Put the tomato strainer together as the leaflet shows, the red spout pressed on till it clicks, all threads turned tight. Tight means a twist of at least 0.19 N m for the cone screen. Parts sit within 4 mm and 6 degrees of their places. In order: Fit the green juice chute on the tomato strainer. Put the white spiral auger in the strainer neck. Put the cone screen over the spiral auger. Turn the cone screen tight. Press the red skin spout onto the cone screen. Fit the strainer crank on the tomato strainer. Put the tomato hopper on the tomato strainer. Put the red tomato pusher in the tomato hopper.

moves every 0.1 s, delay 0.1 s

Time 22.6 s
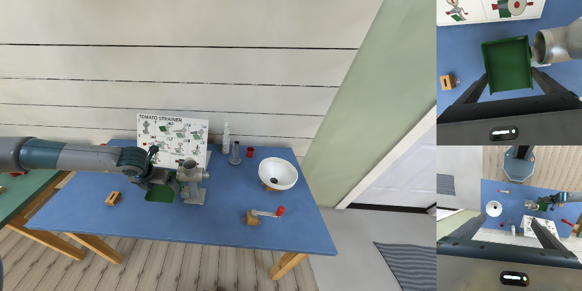C540 R530495341500600500400500509128e571462275 L438648347503596528600499491121e357558308

L501500499500500501500
L501502499
L501503499
L501504499
L501503499
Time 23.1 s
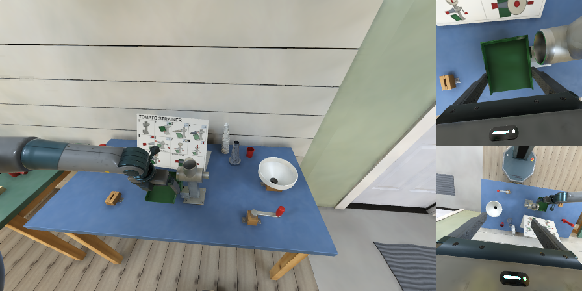C540 R530495341500600500400500509128e571462275 L438649347503596527600500491121e358559309

L501502499500499501500
L502501499
hold
L502500499
L502500499501500500500
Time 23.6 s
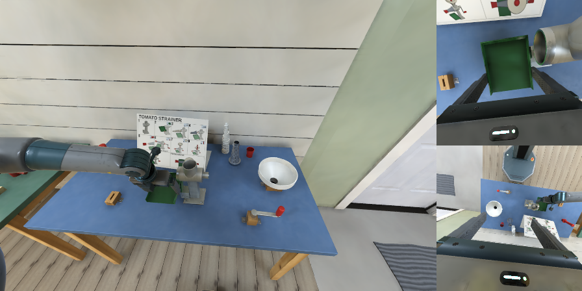C540 R530495341500600500400500509128e571462275 L439650347502596527600500491121e359560310

L502500499503500500500
L501501499504500499500
L500502498505500499500
L499504498505500499500
L500505498505500500500
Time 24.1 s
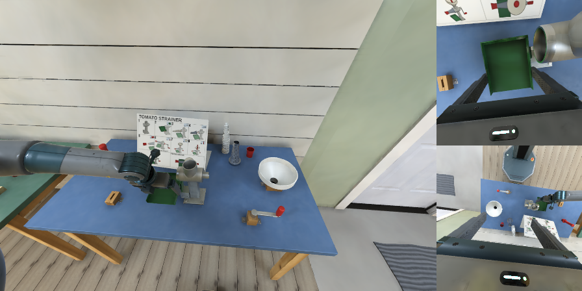C540 R530495341500600500400500509128e571462275 L439651347503595531600500491121e358561309

L500506499
L501505499502500500500
L501505499
L501506499
L500507499
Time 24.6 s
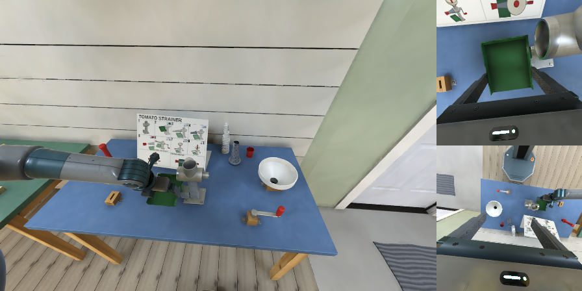C540 R530495341500600500400500509128e571462275 L439654347503594535600500491121e358563308

L501507499
L501506500
L501506500
L501505500
L500504500
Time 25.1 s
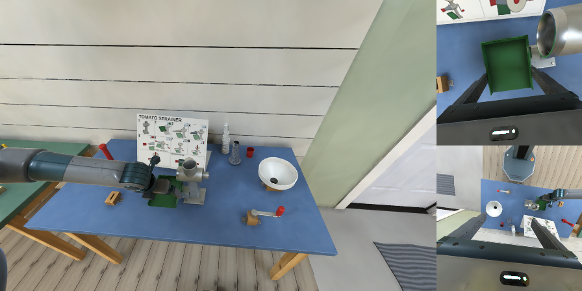C540 R530495341500600500400500509128e571462275 L439657347503594535600500491121e358565308

hold
hold
hold
L501499499500500500500
hold
hold
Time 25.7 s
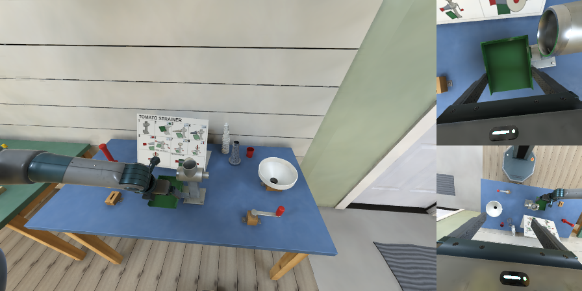C540 R530495341500600500400500509128e571462275 L439658347504594535600499490121e358566308

hold
hold
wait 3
L501499499500500500510
hold
L500496498
